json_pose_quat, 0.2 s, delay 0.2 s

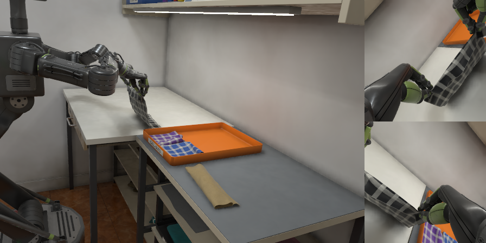R 524 -127 982, 32 -1 -95, 95 9 31, 0, tips 15 38 126, 25 47 125, 3 47 125, -10 43 56, -22 42 51. L 523 93 981, 31 0 -95, -89 34 -29, 0, tips 15 -40 125, 26 -47 125, 6 -50 125, -11 -43 56, -22 -42 51. Base. Camera 68 -1512 1318, 42 86 -30, 91 -42 7
{"right": {"position": [0.524, -0.127, 0.982], "rotation": [0.122, 0.667, 0.727, 0.104], "gripper": 0.000, "thumb": [0.015, 0.038, 0.126], "index": [0.025, 0.047, 0.125], "middle": [0.003, 0.047, 0.125], "ring": [-0.010, 0.043, 0.056], "little": [-0.022, 0.042, 0.051]}, "left": {"position": [0.523, 0.093, 0.981], "rotation": [0.128, -0.567, 0.809, -0.088], "gripper": 0.000, "thumb": [0.015, -0.040, 0.125], "index": [0.026, -0.047, 0.125], "middle": [0.006, -0.050, 0.125], "ring": [-0.011, -0.043, 0.056], "little": [-0.022, -0.042, 0.051]}, "base": [0.000, 0.000, 0.000]}

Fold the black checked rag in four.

{"right": {"position": [0.483, -0.122, 1.030], "rotation": [0.138, 0.674, 0.715, 0.123], "thumb": [0.017, 0.063, 0.116], "index": [0.021, 0.039, 0.121], "middle": [0.005, 0.037, 0.120], "ring": [-0.010, 0.043, 0.055]}, "left": {"position": [0.484, 0.100, 1.031], "rotation": [0.149, -0.565, 0.806, -0.100], "thumb": [0.017, -0.062, 0.116], "index": [0.020, -0.039, 0.121], "middle": [0.005, -0.040, 0.120]}}
